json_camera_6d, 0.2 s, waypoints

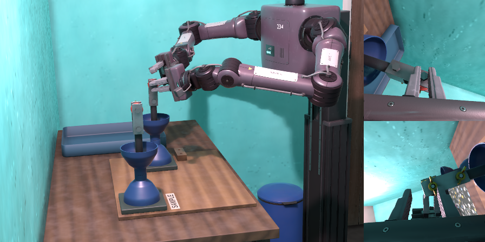R -90 -151 1976, -39 38 -84, 26 92 30, 42. L -90 -114 1912, -83 10 54, -29 -91 -28, 12. Base. Camera 683, -3 -97 -26
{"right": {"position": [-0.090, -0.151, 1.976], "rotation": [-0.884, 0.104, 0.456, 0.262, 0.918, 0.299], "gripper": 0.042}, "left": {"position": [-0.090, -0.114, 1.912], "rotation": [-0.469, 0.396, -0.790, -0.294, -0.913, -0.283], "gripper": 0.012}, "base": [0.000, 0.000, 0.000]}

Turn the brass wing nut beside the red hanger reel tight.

{"right": {"position": [-0.089, -0.167, 1.970], "rotation": [-0.887, 0.095, 0.452, 0.251, 0.921, 0.299], "gripper": 0.042}, "left": {"position": [-0.090, -0.115, 1.912], "rotation": [-0.471, 0.395, -0.789, -0.294, -0.913, -0.282], "gripper": 0.000}, "base": [0.000, 0.000, 0.000]}
